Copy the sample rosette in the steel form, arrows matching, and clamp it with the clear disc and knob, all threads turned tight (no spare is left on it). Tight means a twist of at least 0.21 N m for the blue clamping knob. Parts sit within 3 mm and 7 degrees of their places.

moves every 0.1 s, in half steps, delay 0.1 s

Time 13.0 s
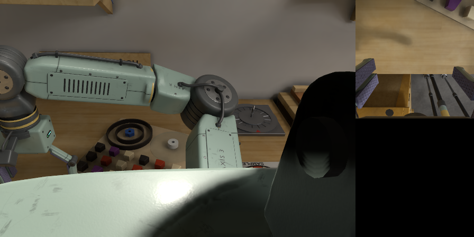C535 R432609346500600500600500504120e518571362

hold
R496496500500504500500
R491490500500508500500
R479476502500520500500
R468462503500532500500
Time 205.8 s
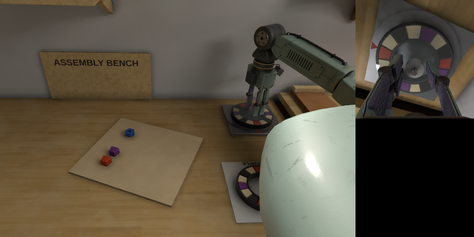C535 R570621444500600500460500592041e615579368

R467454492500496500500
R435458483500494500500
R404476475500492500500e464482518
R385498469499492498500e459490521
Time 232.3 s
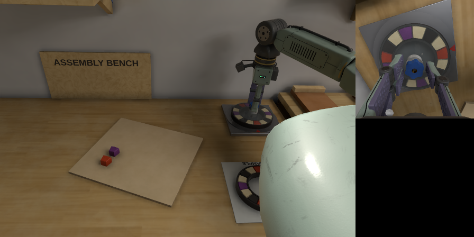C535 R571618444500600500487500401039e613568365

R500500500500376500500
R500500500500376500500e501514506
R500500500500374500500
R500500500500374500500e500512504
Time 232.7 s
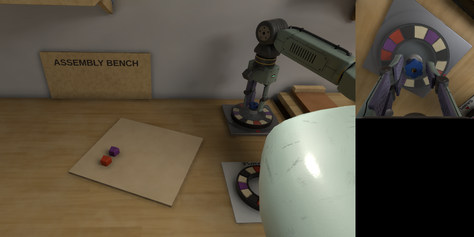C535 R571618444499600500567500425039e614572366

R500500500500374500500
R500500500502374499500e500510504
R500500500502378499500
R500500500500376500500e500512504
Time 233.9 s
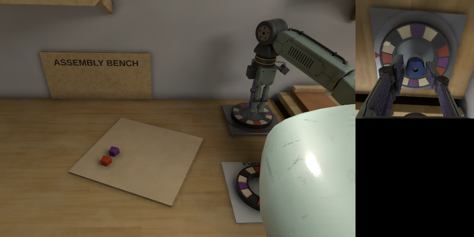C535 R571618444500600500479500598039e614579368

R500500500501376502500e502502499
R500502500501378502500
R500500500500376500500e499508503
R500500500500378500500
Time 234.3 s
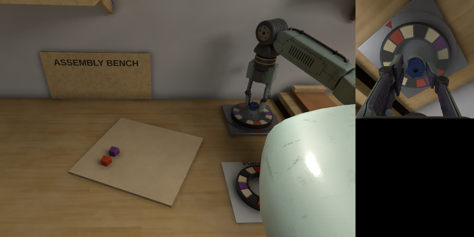C535 R571618444500600500412500547039e615579368

R500498500500414500500
R500500500500462500500
Re501494497
hold
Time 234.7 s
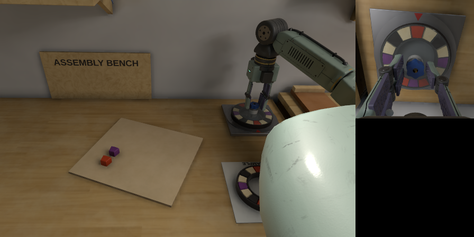C535 R571618444500600500401500489039e614581368

hold
R500502500500500500461
hold
R500500500
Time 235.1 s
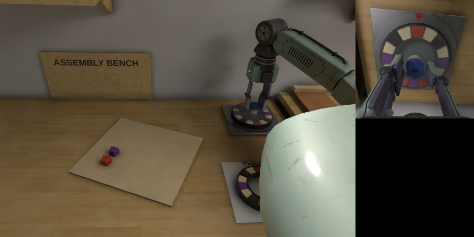C535 R571618444500600500401500489039e614580368

hold
hold
hold
R503498501500504500500
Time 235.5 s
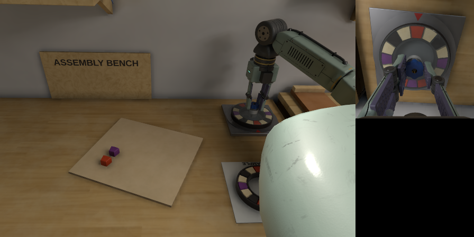C535 R571618444500600500401500488029e614580368

R503498501500540500500
R503498501500586500500e501492497
R503498501500616500500
R503500501500622500500e502488495
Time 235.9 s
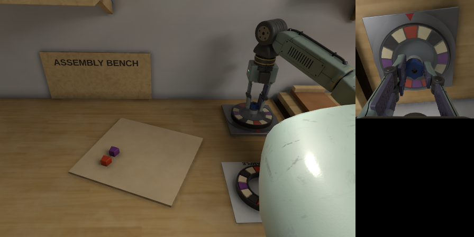C535 R571618444499600500401499517029e614579368

R503500501499626498500
R503500501499626498500e498486496
R504500500499628498500
R504500498499626498500e500484496
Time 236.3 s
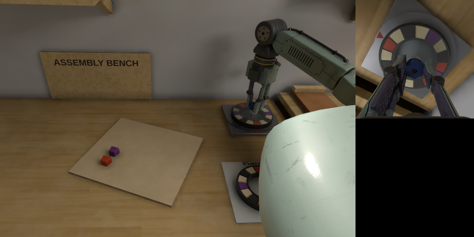C535 R570618444499600500448500586029e614577368

R504498498499626498500
R504498498499624498500e497482495
R504498498498624501500
R504498498498628501500e499482494
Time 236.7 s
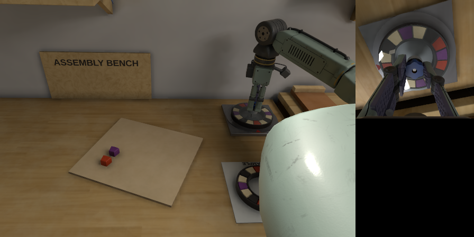C535 R570618444500600501532500595029e614575367

R504498498497626499500
R503498496497624499500e495480496
R503498496497624499500
R503498496498624501500e497480495
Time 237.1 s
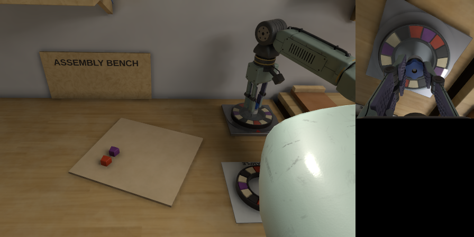C535 R571618444500600501594500535029e614572366

R501498497498626501500
R501498497498626501500e495476494
R501498497498624501500
R501498497500626500500
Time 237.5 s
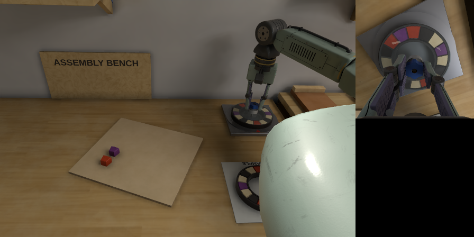C535 R571618444500600500588500452029e613568365

R501498497500624500500e502500499
R502498499500626500500
R500498500500626500500
R500498500500620500500
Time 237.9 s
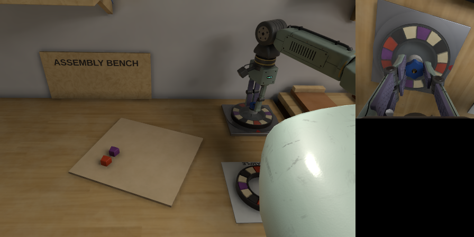C535 R571618444500600500518500402029e613567364

R500498500500586500500e501504502
R500498500500538500500
hold
hold
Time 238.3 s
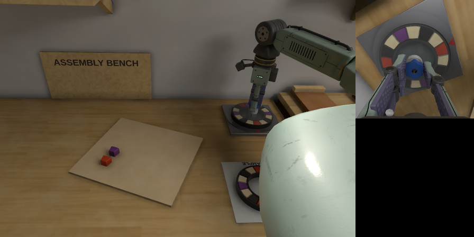C535 R571618444500600500460500408029e613567364

R503498501500500500510
hold
hold
hold
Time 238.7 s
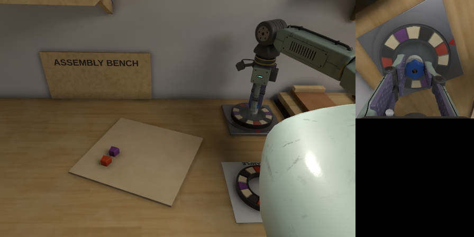C535 R571618444500600500460500408034e613567364

R497502499498498501500
R497502499498462501500
R500500500500414500500e504514503
R500500500500384500500
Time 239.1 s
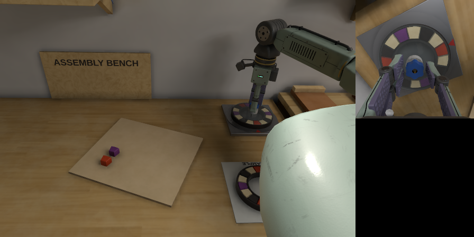C535 R571618444500600500468500405039e613568365

R500500500500378500500e504516503
R500502500500376500500
R500500500500376500500e504514503
R500500500500378500500
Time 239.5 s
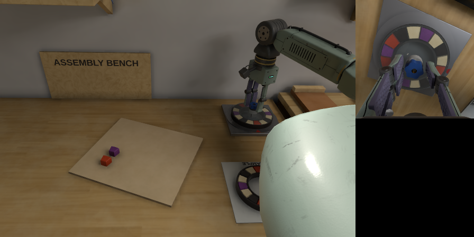C535 R571618444500600500550500413039e614571366

R500500500500378500500e500512504
R500502500500378500500
R498500501500376500500e501512502
R498498501500376500500
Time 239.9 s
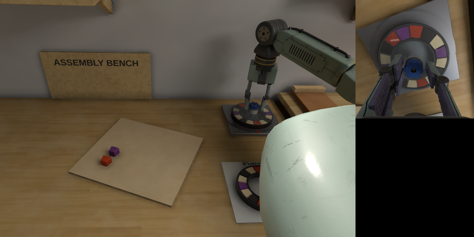C535 R571618444500600500598500482039e614574367

R499500498500376500500e500510504
R500502500500376500500
R500500500500376500500e501510502
R500500500500376500500
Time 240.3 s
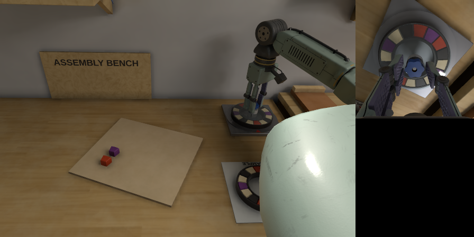C535 R571618444500600500577500564039e615577367

R500500500500376500500e499508503
R500500500500376500500
R500500500500376500500e500504500
R500500500500376500500e500484496
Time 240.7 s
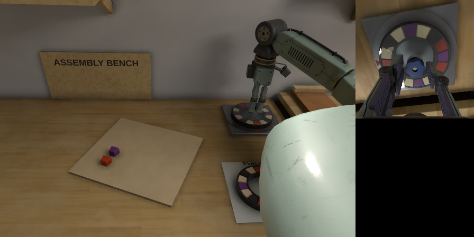C535 R571618444500600500490500599039e614580368

R500500500500376500500e500484496
R500498500501376502500
R500500500501378502500e503510501
R500502500500376500500
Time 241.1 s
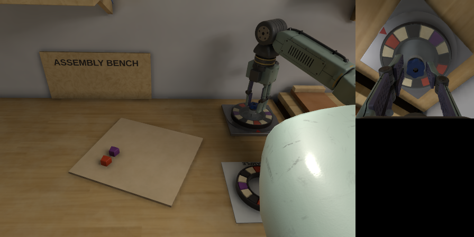C535 R571618444500600500418500557039e615579368

R500500500500378500500e499506503
R500500500500414500500
R500500500500462500500
R500500500500492500500
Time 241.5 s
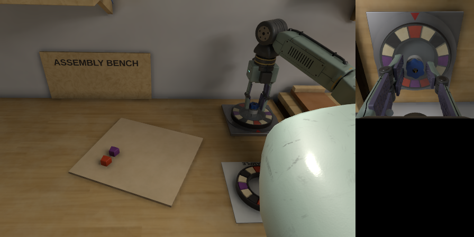C535 R571618444500600500400500493039e614580368

hold
R500500500500500500461
hold
hold
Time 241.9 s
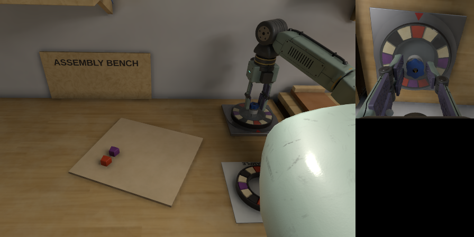C535 R571618444500600500401500489038e614580368

hold
hold
hold
R503500501500504500500
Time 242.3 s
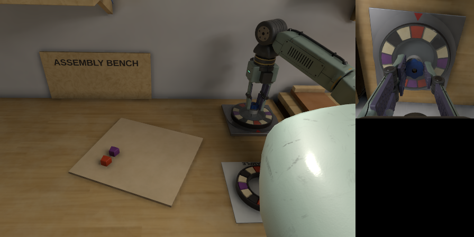C535 R571618444500600500401500489029e614580368

R503500501500540500500
R503500501500586500500e501492497
R503500501500614500500
R503500501500624500500e502488495
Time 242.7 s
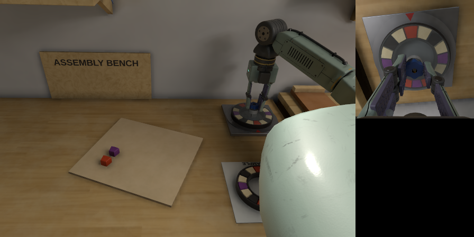C535 R571618444499600500401500516029e614580368

R503500501499626498500
R504500500499624498500e500486496
R504500498500626500500
R504500498499628498500e500486496
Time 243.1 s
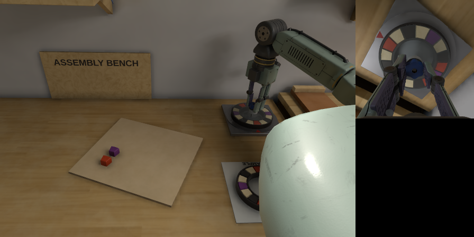C535 R570618444499600500448500585029e614578368

R504500498499628498500e499482494
R504500498500626500500
R504500498498624501500e498484496
R504500498497624499500
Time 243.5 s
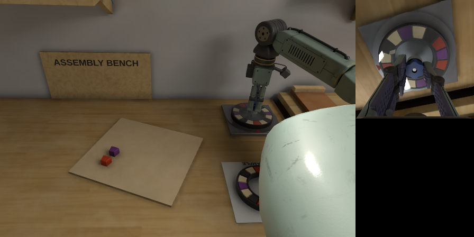C535 R571618444500600501533500594029e614575367

R504500498497626499500e497482495
R503500496497628499500
R503500496498626501500e497480495
R501500497498626501500
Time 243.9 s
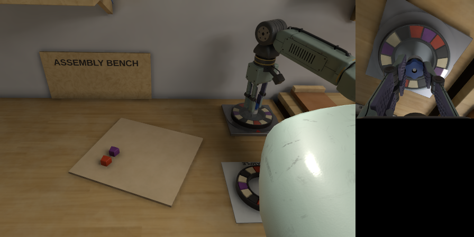C535 R571618444500600501593500536029e614572366

R501500497498626501500e496478493
R501500497498626501500
R501500497498626501500e495478494
R501500497498626501500
